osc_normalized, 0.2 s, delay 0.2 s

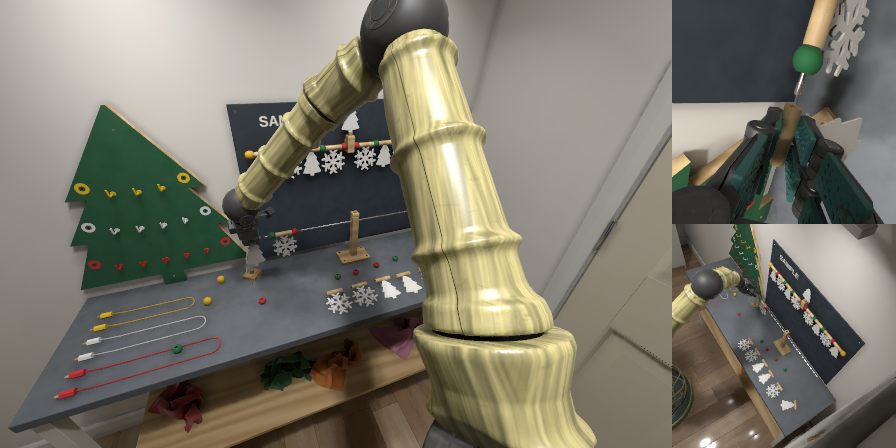R 834 -311 182, 56 -23 -80, -74 30 -60, 15. Base. Head -41 31. Camera 119 -59 653, 65 -56 -51, -65 -76 0

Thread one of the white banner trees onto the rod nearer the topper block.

[-0.003, -0.007, -0.002, 0.000, 0.000, 0.000, 0.83, 0.000, 0.000, 0.000, 0.000, 0.000]
